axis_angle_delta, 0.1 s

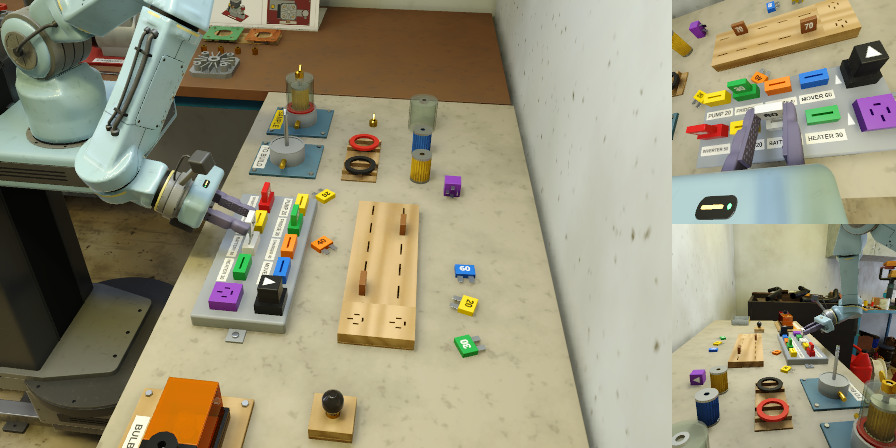R 473 -291 74, 90 2 -44, 2 -100 -1, 27. Camera 709 -975 620, -11 79 -61, 99 14 0

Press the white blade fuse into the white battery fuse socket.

position: -0.2 -0.1 -0.2; rotation: -0.60 -0.80 0.00 0.7; gripper: 0.0
